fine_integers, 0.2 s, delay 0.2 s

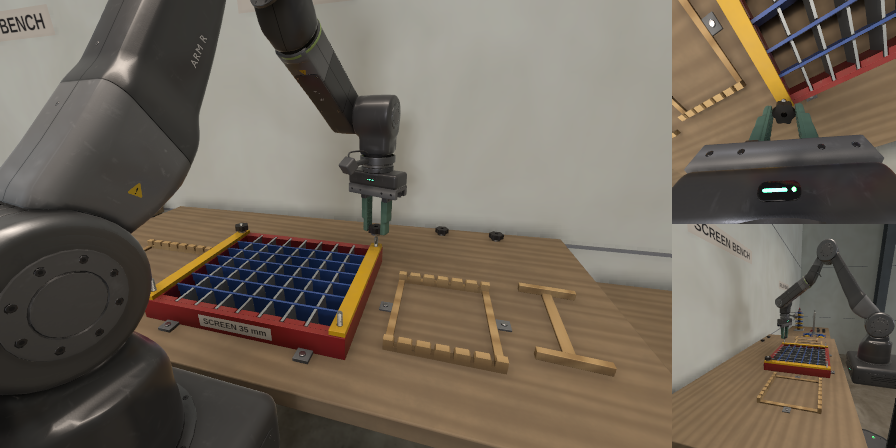R 568 -157 92, 0 0 -100, 36 93 0, 32. Base. Camera -61 -279 345, 88 30 -36, 31 -95 -2
56771,-15668,9167,5782,30861,6,3173,0,0,0

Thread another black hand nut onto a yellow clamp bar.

56799,-15713,8042,5792,30860,2,2205,3,-4,1
